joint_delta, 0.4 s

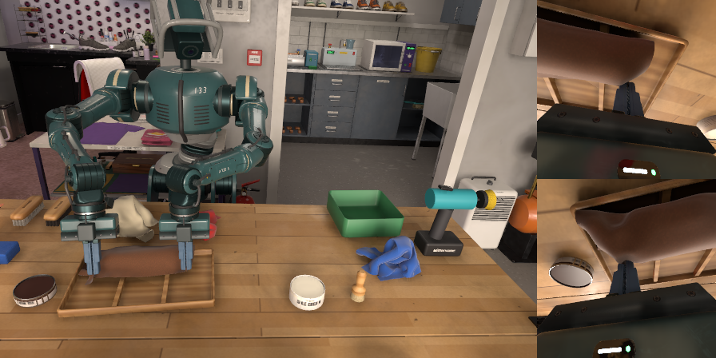R joints 87 13 -95 49 83 -69 28, 670 -113 45, 29 4 -96, -16 99 -1, 2. L joints 77 7 -69 46 61 -88 41, 639 89 39, 15 1 -99, -10 100 0, 2. Torso joints 396. Base. Camera 1351 229 604, -90 5 -43, 3 100 6

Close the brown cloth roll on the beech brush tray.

R499497491496506506498498 L500497499492500503497498 T499 B500500500
